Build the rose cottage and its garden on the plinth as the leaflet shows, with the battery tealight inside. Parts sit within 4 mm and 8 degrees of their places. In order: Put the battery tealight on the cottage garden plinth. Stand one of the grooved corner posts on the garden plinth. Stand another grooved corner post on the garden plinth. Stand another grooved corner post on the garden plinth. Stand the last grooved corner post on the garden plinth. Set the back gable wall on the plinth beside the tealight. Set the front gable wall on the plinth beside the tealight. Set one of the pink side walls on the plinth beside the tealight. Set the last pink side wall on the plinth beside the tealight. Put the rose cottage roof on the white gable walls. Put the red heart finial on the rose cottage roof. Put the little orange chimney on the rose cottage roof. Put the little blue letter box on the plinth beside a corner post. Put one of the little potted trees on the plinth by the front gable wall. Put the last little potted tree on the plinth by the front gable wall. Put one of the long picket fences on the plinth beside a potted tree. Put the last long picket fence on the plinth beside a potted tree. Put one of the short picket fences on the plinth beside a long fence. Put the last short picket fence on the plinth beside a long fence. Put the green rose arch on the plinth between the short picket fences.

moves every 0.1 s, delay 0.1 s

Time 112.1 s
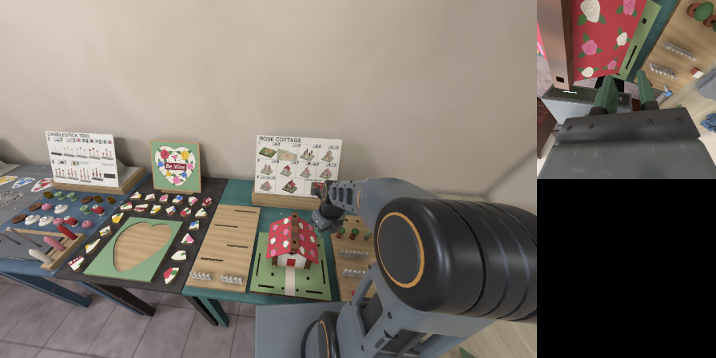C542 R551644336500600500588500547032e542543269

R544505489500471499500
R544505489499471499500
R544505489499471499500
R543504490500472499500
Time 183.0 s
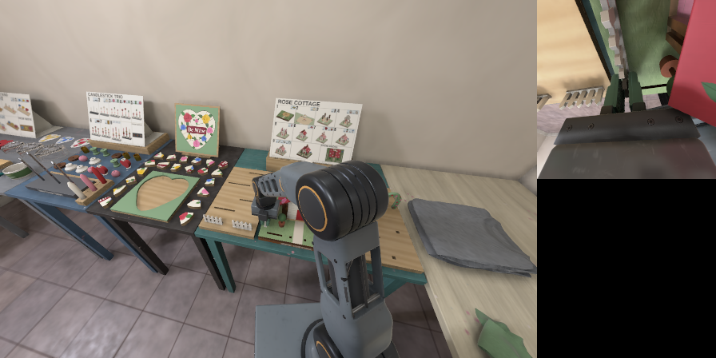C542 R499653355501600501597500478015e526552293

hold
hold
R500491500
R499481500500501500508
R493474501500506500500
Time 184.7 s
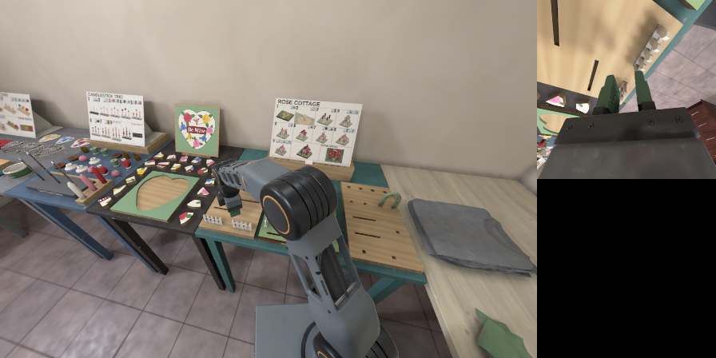C542 R466644361501600500536500407027e511560299

R468501505500527500500
R469502505500526500500
R472502505500524500500
R479501504500519501500
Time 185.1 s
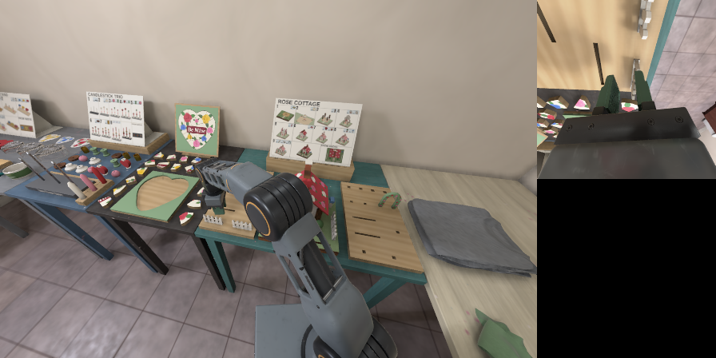C542 R452645363501600500498500400027e504567302

R485500502500513501500
R493500501
R498500501501502500500
hold
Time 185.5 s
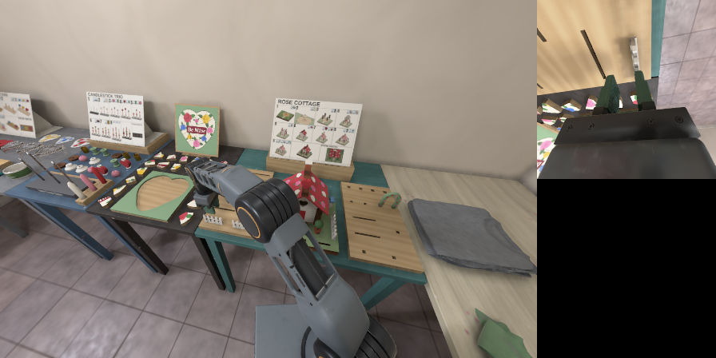C542 R446645365501600500478500403027e500571304

R500500500500500500500
hold
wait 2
R499505494
R498511489
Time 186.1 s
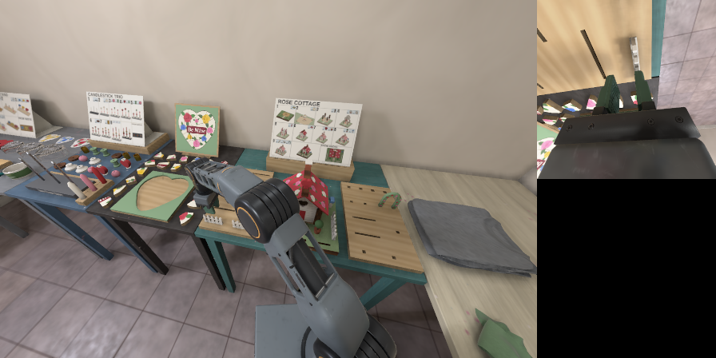C542 R446645365501600501477501403027e500571304

R498517488500499500500
R498521492500499500473
R499520496
R500517498
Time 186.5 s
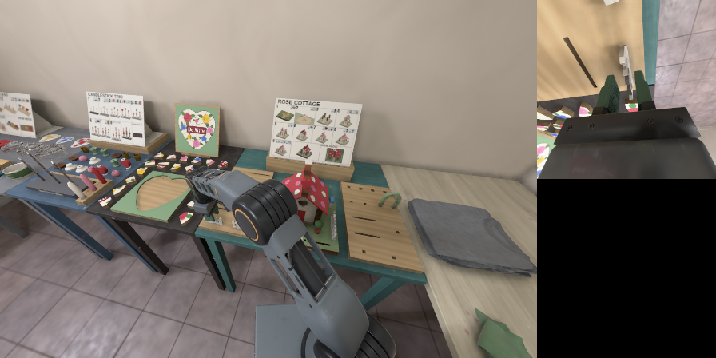C542 R445653360501600501478501402027e499571303

R500509499
R500503500
hold
hold
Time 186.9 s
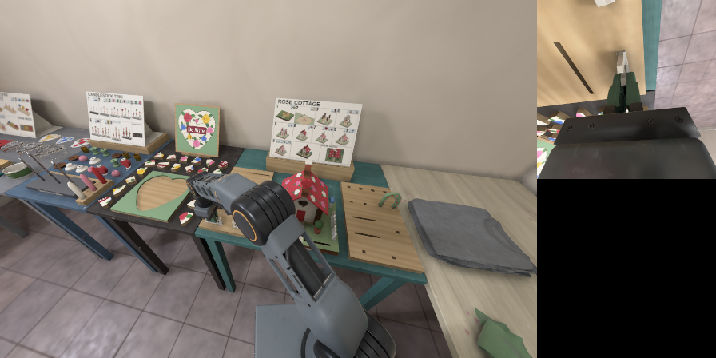C542 R445656360501600501478501402006e498573303

hold
R500499500
R500493500
R500486500
R501482500
R500484500
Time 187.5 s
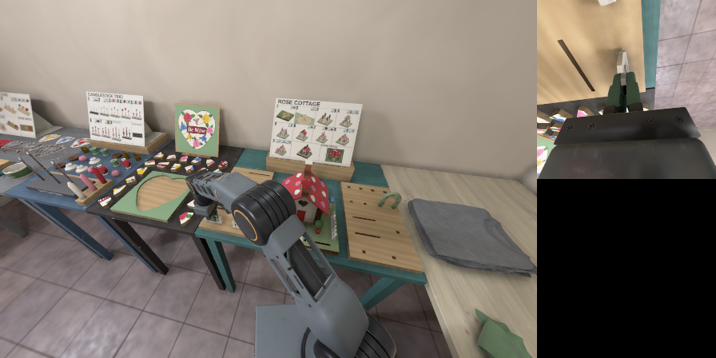C542 R445653360501600501478501402006e498572303

R500491500
hold
hold
R501490500
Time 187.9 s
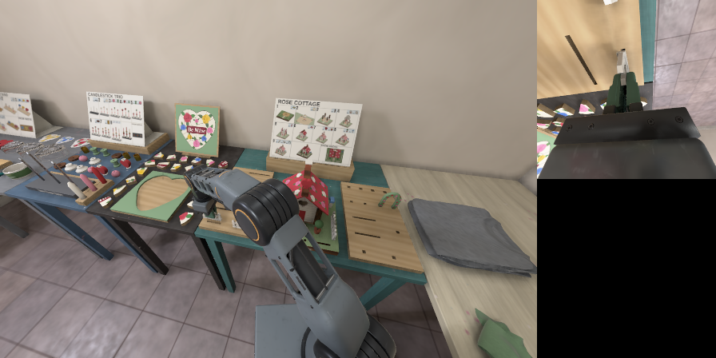C542 R445649360501600501478501402006e499570302

R504480499
R515470496
R528470493
R542478490
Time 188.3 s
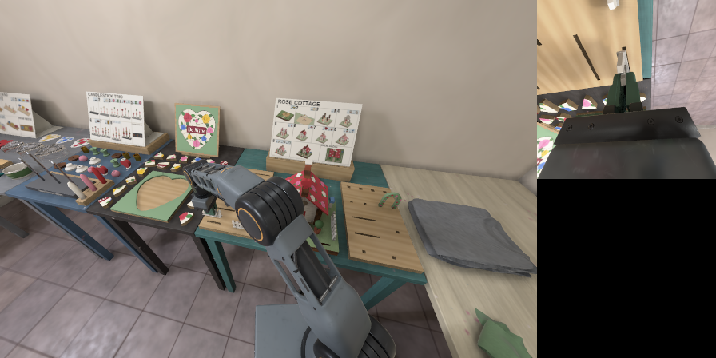C542 R447642360501600501478501402006e502566300

R551491488
R556500487
R556503486
R556504486
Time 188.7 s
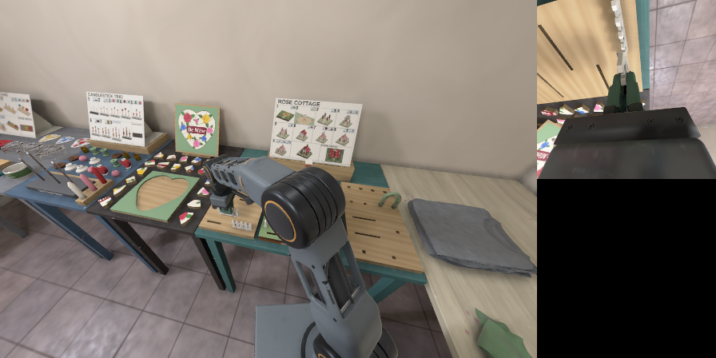C542 R467637355500600501478501402006e515555292

R556504486
R556504486
R555505486
R549512488
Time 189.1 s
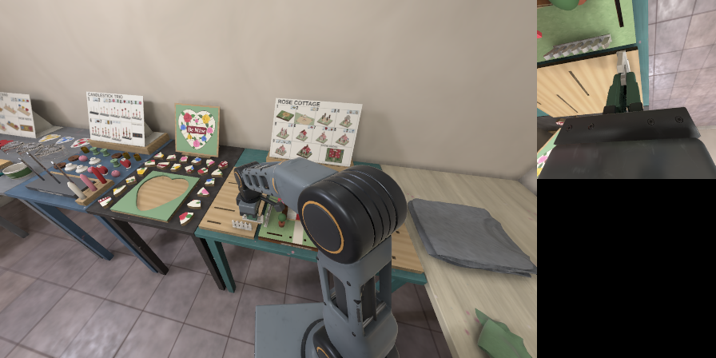C542 R493638348500600501478501402006e529547281

R540519491
R525522495
R511520497
R503513499
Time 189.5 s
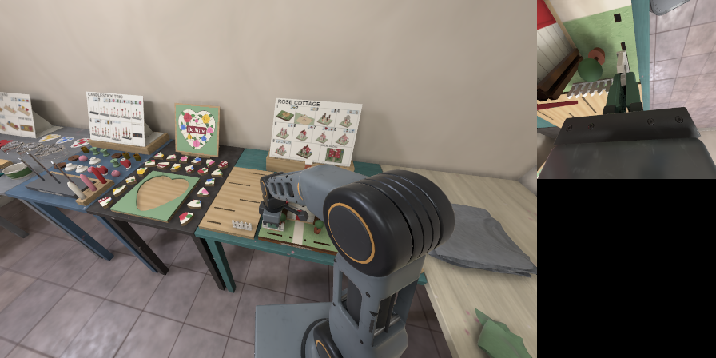C542 R506645344500600500478500402006e532546280

hold
R500500500
hold
hold
R500501500
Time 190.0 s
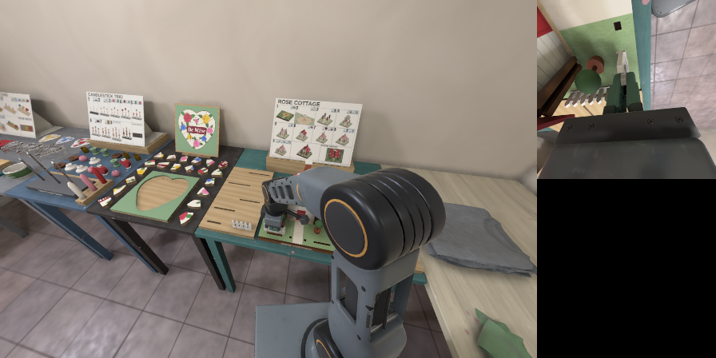C542 R507648344501600500478500402006e532546282

R500503500
R500506500500501500500
R500506501
R500506501
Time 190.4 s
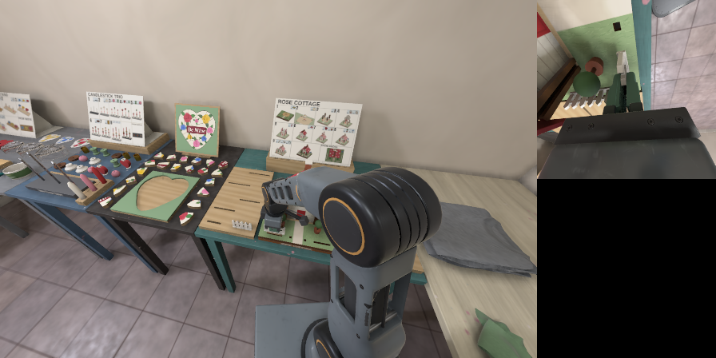C542 R507650344501600500477500403006e531547282

R500506500
R500506499
R500508500
R499499501
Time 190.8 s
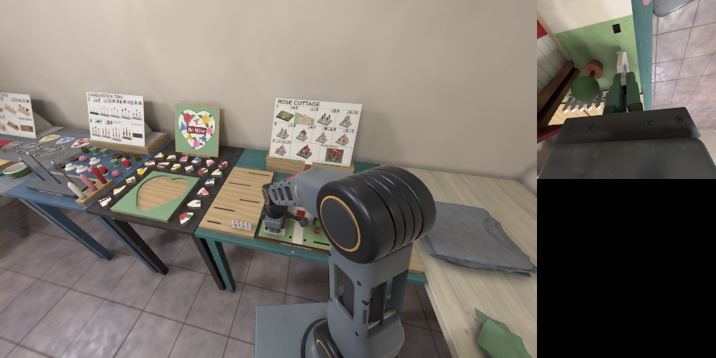C542 R507652344500600501477501403006e531547284

hold
hold
hold
R500500500
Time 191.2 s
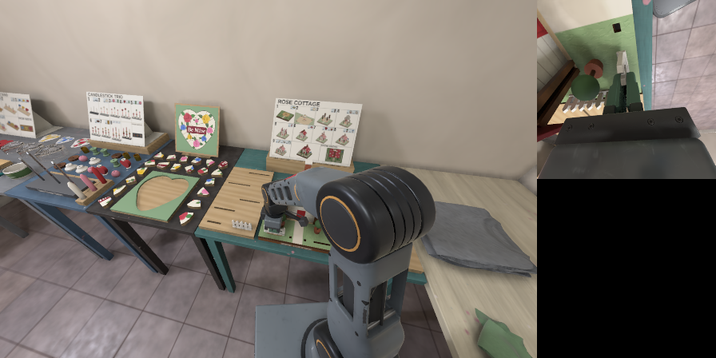C542 R507651344501600500477500403006e531547284

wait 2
R501501500
R501502500
R501504500
R501505500
R501506500
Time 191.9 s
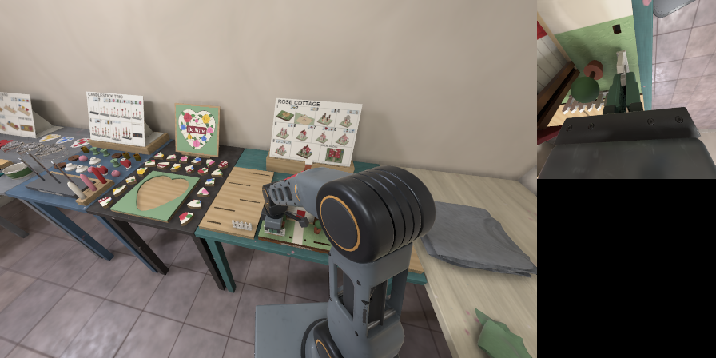C542 R507652344501600500477500403006e531547284

R500507500
R500505500
hold
R500500500
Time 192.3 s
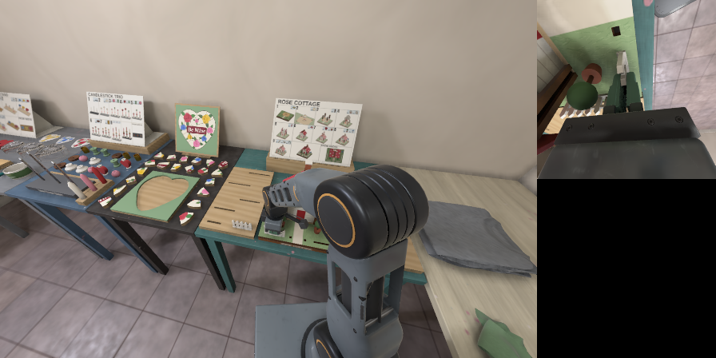C542 R507654344500600500477500403006e530548285

hold
hold
hold
hold
hold
R501500500500500500513
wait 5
